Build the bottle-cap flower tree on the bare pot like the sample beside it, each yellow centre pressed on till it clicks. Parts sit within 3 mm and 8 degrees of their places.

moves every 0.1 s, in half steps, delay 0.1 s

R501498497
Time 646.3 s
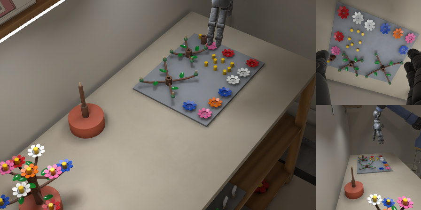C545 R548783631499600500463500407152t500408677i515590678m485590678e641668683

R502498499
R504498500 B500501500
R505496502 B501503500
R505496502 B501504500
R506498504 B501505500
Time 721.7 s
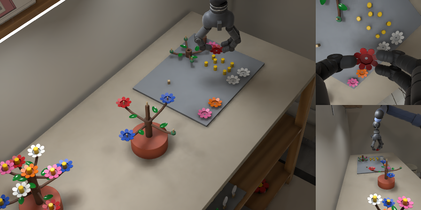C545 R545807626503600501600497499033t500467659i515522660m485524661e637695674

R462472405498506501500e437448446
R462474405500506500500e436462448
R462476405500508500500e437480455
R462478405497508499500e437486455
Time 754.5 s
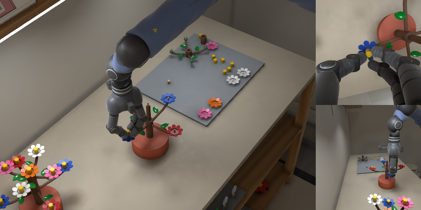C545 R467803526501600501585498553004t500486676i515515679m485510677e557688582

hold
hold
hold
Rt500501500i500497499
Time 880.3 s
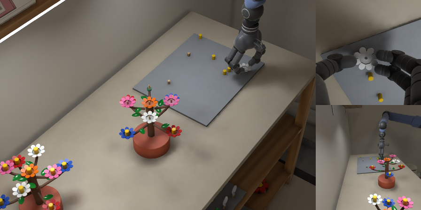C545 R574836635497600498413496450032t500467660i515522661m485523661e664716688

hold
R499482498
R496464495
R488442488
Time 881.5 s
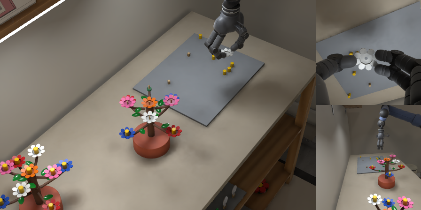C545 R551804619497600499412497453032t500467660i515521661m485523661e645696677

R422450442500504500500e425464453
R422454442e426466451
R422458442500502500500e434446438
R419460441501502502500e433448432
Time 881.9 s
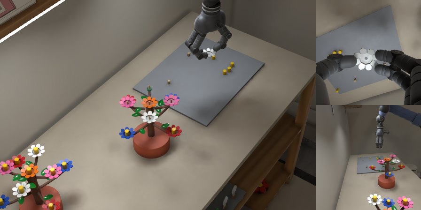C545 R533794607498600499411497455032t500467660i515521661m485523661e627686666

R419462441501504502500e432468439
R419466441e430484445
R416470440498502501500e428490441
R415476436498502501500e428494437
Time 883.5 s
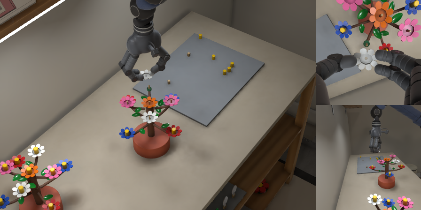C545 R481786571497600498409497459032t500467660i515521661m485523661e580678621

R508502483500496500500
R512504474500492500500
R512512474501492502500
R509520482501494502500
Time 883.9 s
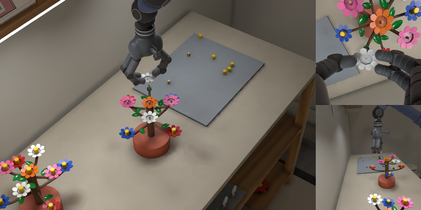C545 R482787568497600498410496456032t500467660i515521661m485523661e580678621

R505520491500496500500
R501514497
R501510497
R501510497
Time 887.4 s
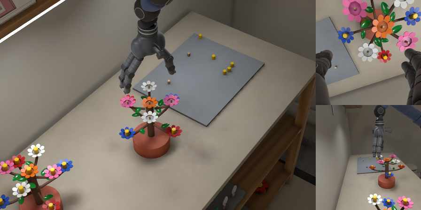C545 R484784567497600498411496454152t500412678i515587679m485587679e581676621

hold
R502492499t500508499i500491500m500491500
R504484503t500512500i500487500m500488500
R510480511t500511499i500488500m500488500e509488500
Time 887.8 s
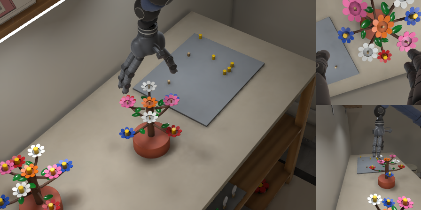C545 R484784567497600498411496454152t500410677i515588678m485588678e581676621

R519478522t500509500i500489500m500489500
R529482537t500507500i500488500m500489500
R537492551t500507500i500488500m500489500
R541500560t500506500i500488500m500489500
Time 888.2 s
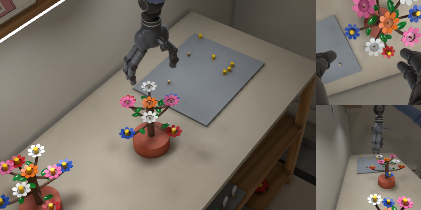C545 R488780572496600498411496454125t500424677i515572678m485572678e587673625

R543506564t500507500i500488500m500489500e537504547
R542510562t500507500i500488500m500488500e538504544
R541514560502500499500t500508500i500488500m500488500e536510545
R542520562t500509500i500488500m500488500e536514547
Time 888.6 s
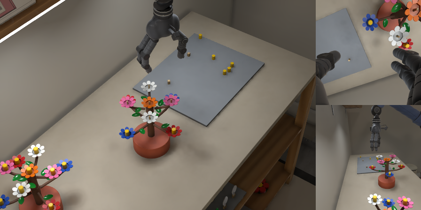C545 R497781586496600498411496454103t500432677i515557678m485559678e596674636

R542520562t500509500i500488500m500488500e537516547
R542520562t500509500i500488500m500488500e539518546
R543522559t500509500i500488500m500488500e538520544
R541524558501498497500t500509500i500488500m500488500e536520543
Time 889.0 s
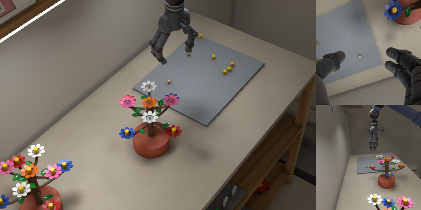C545 R506787601497600499411496454079t500442677i515544678m485545678e606676647

R541526558t500511500i500488500m500488500e535522541
R539528559t500511500i500488500m500488500e538522539
R541528558t500512500i500488500m500487500e540522539
R540528556t500512500i500489500m500488500e540522539
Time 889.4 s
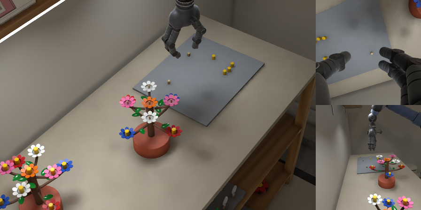C545 R515793614498600499412497453053t500454677i515530678m485531678e615680656

R540530556t500513500i500495500m500494500e540526539
R540532556t500513500i500496500m500495500e539528537
R538534557t500513500e539526535
R537534555t500502499i500497499m500497499e538526533
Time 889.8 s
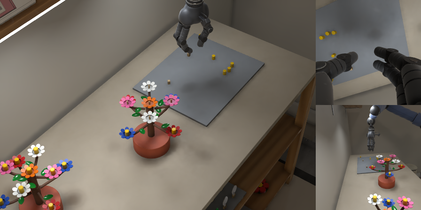C545 R524801628498600499412497453029t500469677i515521678m485521678e625685664

R539534555502498499500t500503499i500496499m500496499e537528531
R539536555t500502500i500499500m500499500e539530530
R536538554t500506499i500498499m500498499e535530528
R536540554t500506499m500498500e535532528
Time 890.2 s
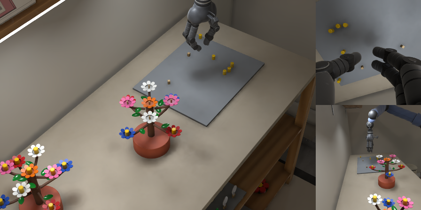C545 R532809640498600499412498452019t500475676i515517677m485517678e634690671

R536540554t500503500i500502500m500501500e536540530
R534542548t500501500i500500501m500501500e538560538
R533546546t500500501i500502501m500502501e531562534
R528544540e526542523
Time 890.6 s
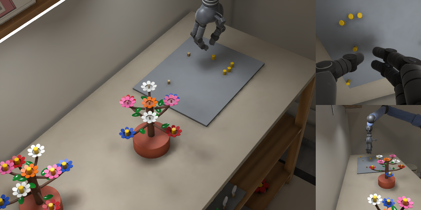C545 R540819653498600499412498452015t500480676i515518677m485517678e642700678

R522538527e518526514
R515528517
R510522511
R505514506
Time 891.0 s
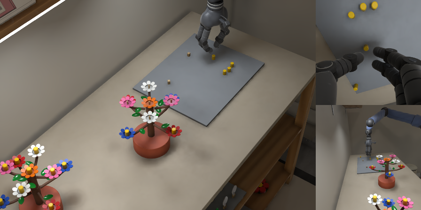C545 R545828660498600499412498452016t500480677i515518678m485519678e647706682

hold
hold
hold
hold
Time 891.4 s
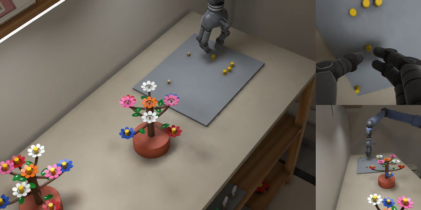C545 R546831661498600499412498452016t500480677i515519678m485519678e647707682

R501506497
R502516495e500530509
R502524495e500546513
R501528497
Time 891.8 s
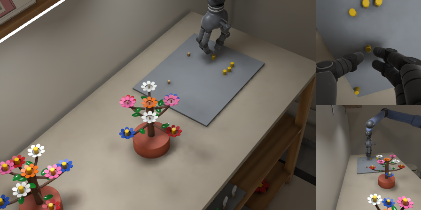C545 R546832661498600499412498452016t500480677i515519678m485519678e647710683

R502520499
R501510497
R503504496
R501504497
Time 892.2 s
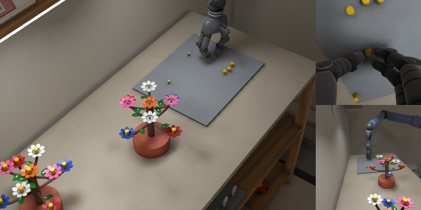C545 R546837661498600499412498452016t500480677i515519678m485519678e646714684

R501502497
hold
Rt500504500i500496500m500495500
Rt500505500i500495500m500494500
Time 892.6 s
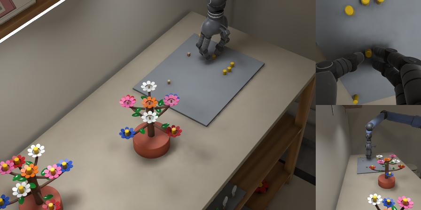C545 R546839661498600499412498452016t500480677i515519678m485519678e646715684

Rt500505500m500494500
Rt500505500i500495500m500494499
Rt500501500i500499500m500494500
Rm500494500
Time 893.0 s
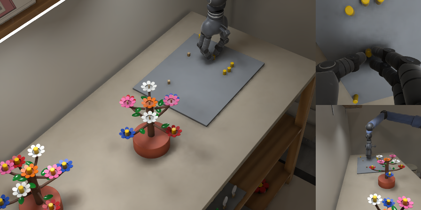C545 R546838661498600499412498452006t500484677i515515678m485512678e646715684

Rt500503498i500497498m500499499
Ri500497499
Rt500504499i500496499m500500499
R501490497
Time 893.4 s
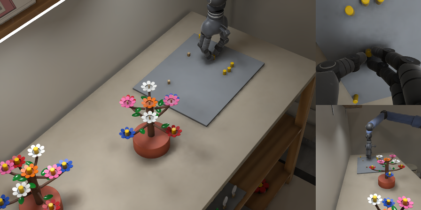C545 R546838661498600499412498452003t500485676i515515678m485508677e646715684

R501484497
R501478497
R501474497
R501472497
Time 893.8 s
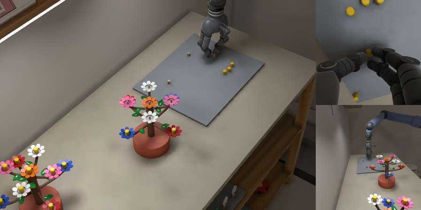C545 R546836661498600499412498452003t500486677i515515679m485508677e647714684

R502474499
R502482499
hold
hold
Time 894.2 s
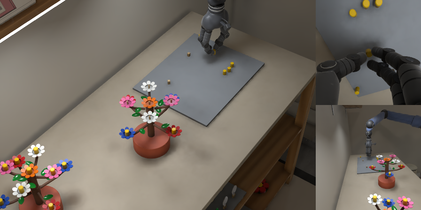C545 R546831661498600499412498452002t500486677i515515679m485508677e648712684

hold
R500482496
R498464492e503484496
R493442481e498472492
R489426468e490468487
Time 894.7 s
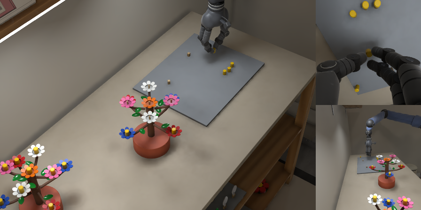C545 R546828660498600499412498452002t500486677i515515679m485508677e648711683

R481420449500502500500e479466483
R473422433e467462478
R469428424499504498500e457462474
R465432417499504498500e452456467
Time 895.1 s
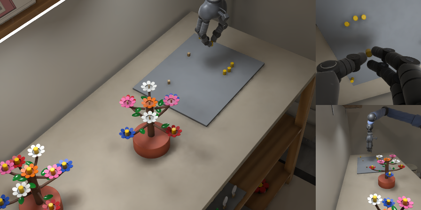C545 R541812650498600499412498453002t500486677i515515679m485508677e645702680

R466440414500504500500e450436455
R465444412500504500500e449440453
R464446409500504500500e447458458
R462452410500504500500e444470460
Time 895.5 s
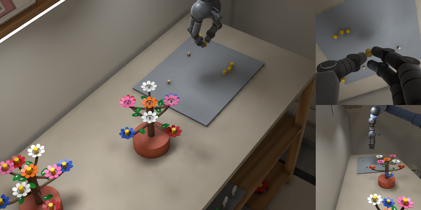C545 R534800634498600500410498456002t500486677i515515679m485508677e634689670

R462456410500504500500e443474458
R462458405497504499500e446458446
R461462403497504499500e448446436
R460462402500504500500e445458440
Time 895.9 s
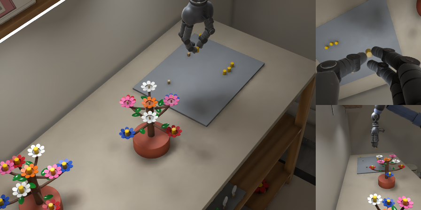C545 R524789612498600500409498459002t500486677i515515679m485508677e621680659

R460466402501504502500e443478445
R459472404498504501500e445488449
R461476403498504501500e441490446
R460478402498504501500e440492442
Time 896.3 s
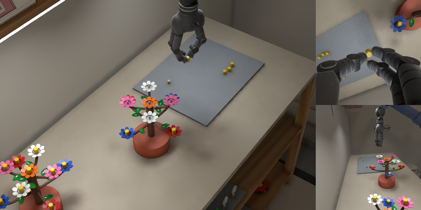C545 R515782591498600500408498462002t500486677i515515679m485508677e608672645

R460484400500504500500e439496440
R459490400e438500439
R461500408e442506443
R467508420e451512452
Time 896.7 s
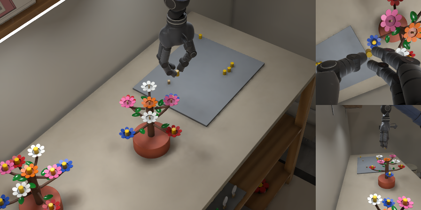C545 R505779569499600500407499464002t500486677i515515679m485508677e595669630

R477514442e462514467
R487512464e476512482
R496506482
hold
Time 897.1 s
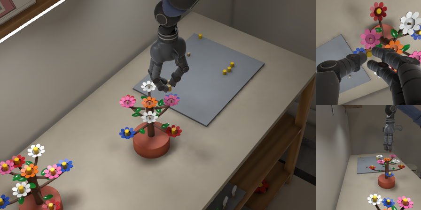C545 R499782556499600500407499464002t500486677i515515679m485508677e586671622

R501498497
hold
hold
hold
R507500486
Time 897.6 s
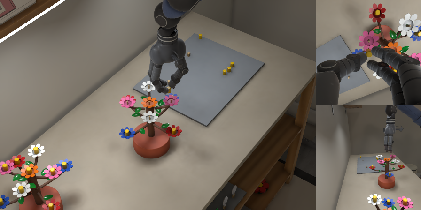C545 R499782556498600500407498464002t500486677i515515679m485508677e586671621

R512506474
R510512475
R506516484
R503516492498502501500
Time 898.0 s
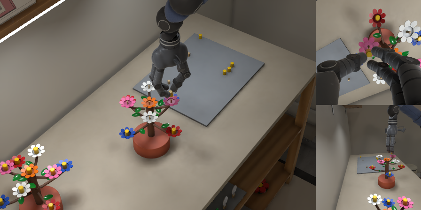C545 R501784552498600500407498464002t500486677i515515679m485508677e584672621

R503512496
R502508499500500500500
R501506497
hold
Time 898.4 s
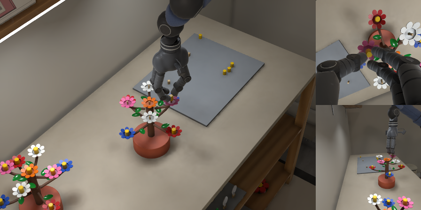C545 R501787552498600499406498465002t500486677i515515679m485508677e583674622

hold
hold
hold
Rt500502500i500496499
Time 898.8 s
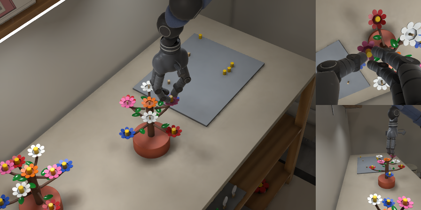C545 R501788552498600499406498465002t500486677i515515679m485508677e583675622

Rt500501500i500499500
Rt500499500i500501500m500501500
Rt500498500i500502500m500503500
Rt500496499i500504499m500504500
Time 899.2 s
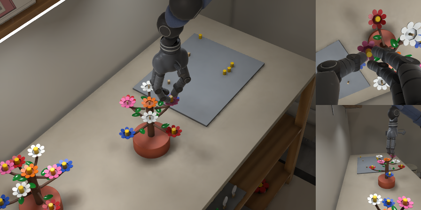C545 R501788552498600499406498465003t500485677i515516679m485508677e583675622

Rt500496499i500504499m500505500
Rt500497500i500502500m500506501
Ri500499500m500505500
R501496497m500504500
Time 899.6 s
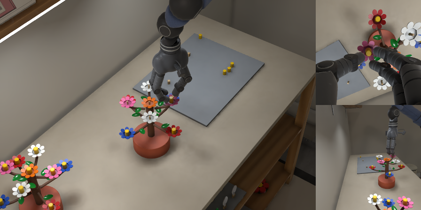C545 R501788552498600499406498465012t500481676i515519678m485513677e583675622

R498488496
R494480492501500497500m500502501
R485482483503500496500e485490467
R477490475503500496500e477494460
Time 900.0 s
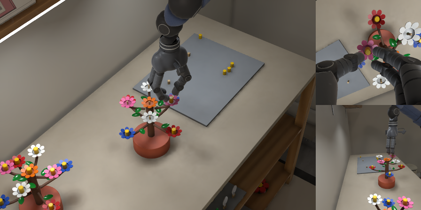C545 R500786551499600499407499464013t500481677i515518678m485517678e583674620

R484502481
R492510493
R499512498500500500500
R501510497
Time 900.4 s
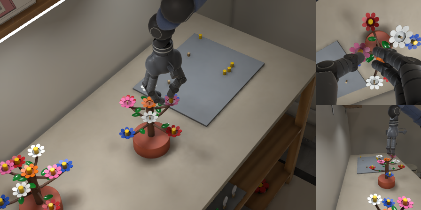C545 R497786548501600500406501465014t500481677i515518678m485518678e579673615

R501512497
R498516496
R498520496
R498524496
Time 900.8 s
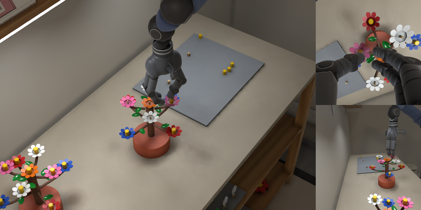C545 R497787548501600501406501465013t500481676i515518678m485518678e578674614

R498524496
hold
hold
hold
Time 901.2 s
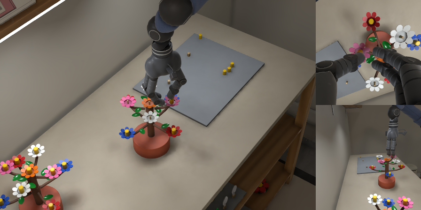C545 R497787548502600501406502465013t500482675i515518678m485518678e578674613

R499516498t500499502
R501510497
R502500499
R504492498t500498502i500502500m500501500
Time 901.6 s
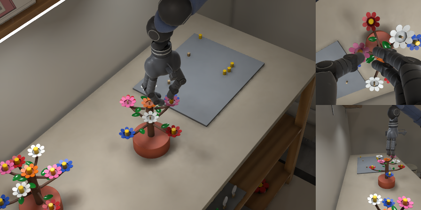C545 R496787548502600501407503465014t500481676i515518678m485518678e578674613

R505480497t500498502e512490507
R507470501t500498501e515484504
R516466515t500500499e520486515
R523472531500498500500e527488529
